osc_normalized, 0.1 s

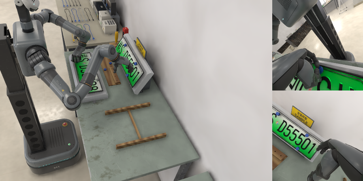R 559 -251 267, 1 9 -100, 100 1 1, 80, tips 17 -2 124, 28 95 125, 6 95 125, -17 95 121. L 332 167 74, -3 -3 -100, 71 70 -4, 0, tips 18 -39 105, 25 -54 107, 6 -44 75, -13 -40 66. Base. Camera 129 -1348 1209, 33 65 -69, 92 -37 9

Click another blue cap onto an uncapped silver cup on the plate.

[0.000, 0.000, 0.000, 0.000, 0.000, 0.000, -0.67, 0.000, 0.000, 0.000, 0.000, 0.000, 0.000, 0.000, 0.000, 0.000, 0.000, 0.000, 0.000, -0.001, -0.001, -0.022, 0.000, 0.000, 0.000, 1.00, 0.000, 0.000, 0.000, 0.000, 0.000, 0.000, 0.000, 0.000, 0.000, 0.000, 0.000, 0.000, 0.000, 0.000, 0.000]
